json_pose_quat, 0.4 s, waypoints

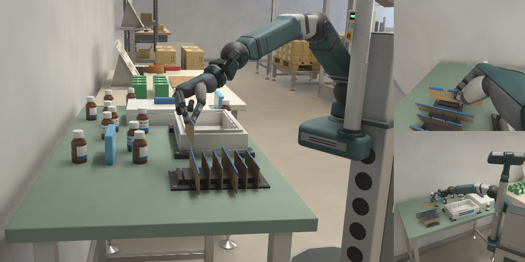R 18 789 140, -50 45 -73, 66 75 1, 0, tips 15 39 124, 16 53 126, 6 44 65. Base. Camera -804 1471 393, 73 -63 -26, -65 -76 2
{"arm": {"position": [0.018, 0.789, 0.140], "rotation": [0.339, -0.326, -0.872, -0.134], "gripper": 0.000, "thumb": [0.015, 0.039, 0.124], "index": [0.016, 0.053, 0.126], "middle": [0.006, 0.044, 0.065]}, "base": [0.000, 0.000, 0.000]}

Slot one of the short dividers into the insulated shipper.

{"arm": {"position": [0.019, 0.790, 0.140], "thumb": [0.016, 0.047, 0.122], "index": [0.017, 0.045, 0.124]}, "base": [-0.077, 0.005, -0.143]}
